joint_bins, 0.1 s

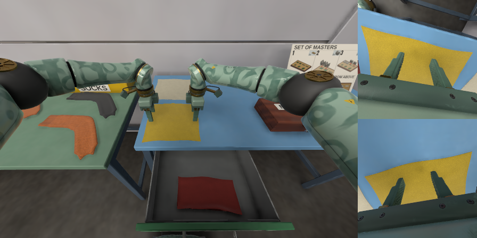R joints 107 11 -104 62 -110 96 -70, 625 -76 846, 0 0 -100, -100 -1 0, 56. L joints 113 19 -114 69 -99 87 -68, 621 131 848, 0 -2 -100, 100 2 0, 55. Torso joints 214. Base. Head 0 46. Camera 204 0 1248, 69 0 -72, 0 -100 0

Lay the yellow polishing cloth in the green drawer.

128 128 128 128 128 128 128 131 128 128 128 128 128 128 128 129 128 128 128 128 128 128
